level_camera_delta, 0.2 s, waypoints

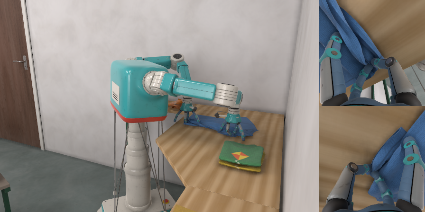R 401 554 1340, 0 100 -1, 82 1 57, 0, tips 0 -8 120, 81 0 119, 0 5 119, -77 0 121. L 171 551 1543, 0 100 0, -32 0 -95, 0, tips 0 7 120, 77 0 121, 0 -6 119, -75 0 122. Base. Camera 564, 0 28 96, 100 0 0

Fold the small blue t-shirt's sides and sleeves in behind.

R499500497500500500500t500520485i494500503m500474478r501500500 L499500499500500500499t500480485i498500501m500526478r500500500 B500500500
